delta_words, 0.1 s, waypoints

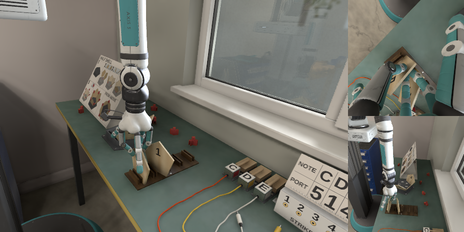R -100 398 601, 0 100 0, 84 0 55, 3, tips 0 -10 146, 112 -36 130, 7 7 146, -6 7 146, -111 -36 130. Base. Camera 486, 3 40 92, 100 -7 0

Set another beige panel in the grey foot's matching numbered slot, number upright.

R right 0 cw 1 open 12t500527479i495502504m484480481r515480481l506502505 B500500500
